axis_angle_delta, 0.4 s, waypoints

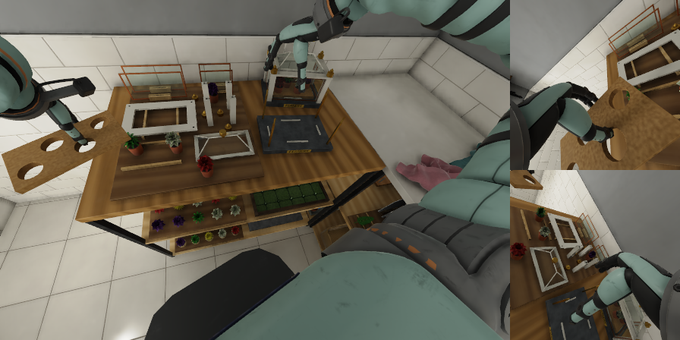R 428 -298 287, 0 -1 -100, 98 20 0, 81, tips 13 -10 103, 18 89 104, 3 90 105. L 547 123 196, 0 0 -100, -97 -24 0, 49, tips 13 -9 104, 20 -70 106, 5 -70 105. Base. Head -31 49. Camera 149 -37 491, 42 -34 -84, -51 -86 9

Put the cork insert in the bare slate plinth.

right position: 0.0 -0.2 0.0; rotation: 0.72 -0.62 0.32 0.1; thumb: 0.0 0.0 0.0; index: 0.0 0.0 0.0
left position: 0.0 -0.2 0.1; rotation: 0.45 -0.89 0.09 0.1; gripper: 3.4; thumb: 0.1 -2.3 -0.4; index: -0.1 1.0 -0.1; middle: 0.0 1.2 -0.2
base: 1.0 -8.0 -12.1
